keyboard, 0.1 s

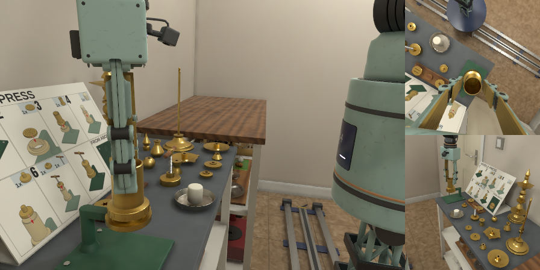R -115 173 420, 3 100 0, 18 0 -98, 65. Camera 344, 1 26 96, 100 -3 0

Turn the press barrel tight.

-
